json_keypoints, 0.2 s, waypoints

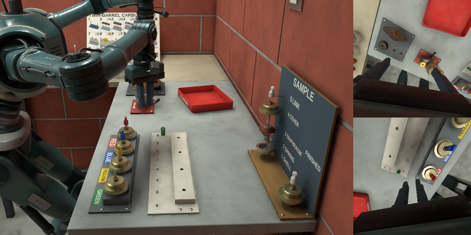R 376 -257 129, 0 1 -100, -93 -36 0, 19. L 466 120 205, 0 0 -100, 0 -100 0, 110. Base. Camera 186 -1189 504, 27 87 -41, 96 -29 0
{"right": {"points": [376.2, -257.9, 248.7, 394.7, -249.8, 128.7, 358.1, -263.7, 128.6]}, "left": {"points": [465.8, 119.7, 325.1, 465.9, 54.8, 205.1, 465.7, 184.8, 205.2]}, "base": [0.0, 0.0, 0.000]}

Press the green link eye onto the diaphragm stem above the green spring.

{"right": {"points": [410.6, -252.7, 229.2, 425.7, -238.4, 109.4, 396.7, -263.7, 108.9]}, "left": {"points": [465.5, 119.8, 324.9, 465.5, 54.8, 204.9, 465.4, 184.8, 204.9]}, "base": [0.0, 0.1, 0.000]}
